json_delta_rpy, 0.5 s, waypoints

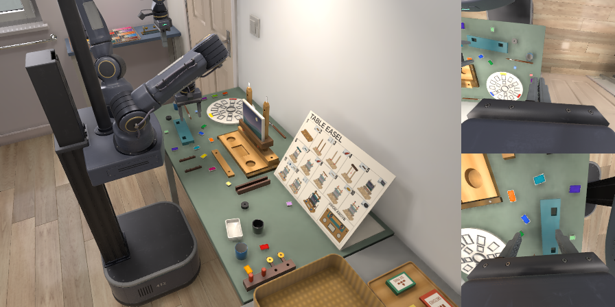R 331 22 104, 0 0 -100, -100 7 0, 71. L 337 337 330, 0 0 -100, 0 100 0, 2. Base. Camera -22 -1257 911, 31 73 -62, 91 -41 -4

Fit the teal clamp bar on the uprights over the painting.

{"right": {"position": {"x": -33.5, "y": 38.6, "z": -27.4}, "rotation": {"roll": 0.3, "pitch": -0.1, "yaw": -0.8}}, "left": {"position": {"x": 0.0, "y": 0.5, "z": -0.2}, "grip": 0.05}, "base": {"forward": 0.2, "left": 0.0, "turn_left": 0.0}}
